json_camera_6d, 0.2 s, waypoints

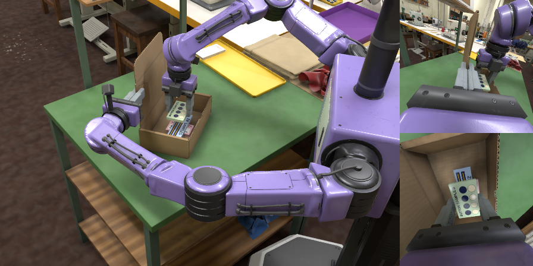R -63 -73 1309, -3 76 65, 95 22 -21, 53. L -172 -111 1197, 32 -57 76, 95 21 -24, 5. Base. Camera 884, 3 -76 -65
{"right": {"position": [-0.063, -0.073, 1.309], "rotation": [0.302, -0.614, 0.729, 0.953, 0.220, -0.209], "gripper": 0.053}, "left": {"position": [-0.172, -0.111, 1.197], "rotation": [0.019, -0.798, -0.603, 0.948, 0.206, -0.242], "gripper": 0.005}, "base": [0.000, 0.000, 0.000]}

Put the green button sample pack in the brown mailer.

{"right": {"position": [-0.065, -0.040, 1.339], "rotation": [0.307, -0.608, 0.733, 0.951, 0.219, -0.217], "gripper": 0.043}, "left": {"position": [-0.174, -0.108, 1.201], "rotation": [0.020, -0.803, -0.595, 0.949, 0.203, -0.242], "gripper": 0.000}, "base": [0.000, 0.000, 0.000]}
